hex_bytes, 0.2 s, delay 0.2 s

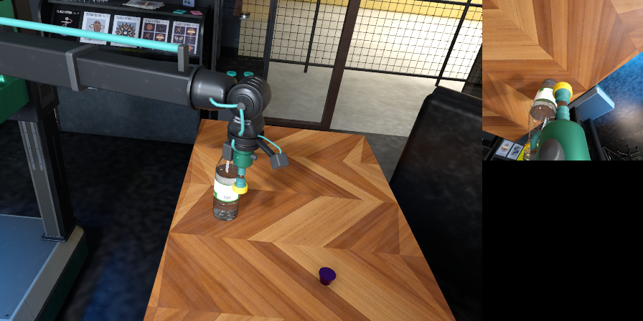R 42 461 639, 1 100 0, -56 0 -83, 0. Camera 625, 5 53 85, 100 -9 0

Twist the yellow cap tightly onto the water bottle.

6B36CF6AB7F480A7B4FFF
